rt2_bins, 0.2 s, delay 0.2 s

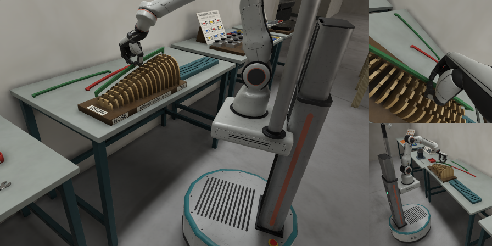R 661 -22 959, -8 -19 -98, 97 -25 -3, 0, tips 25 52 154, 26 78 157, 9 64 89, -14 61 79, -31 60 72. Base. Camera 2 1064 1381, 28 -81 -51, -93 -35 6

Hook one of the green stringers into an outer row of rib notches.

0 128 131 126 128 128 128 255 128 128 128 128 128 128 128 128 128 128 128 128 128 128 128 128 128 128
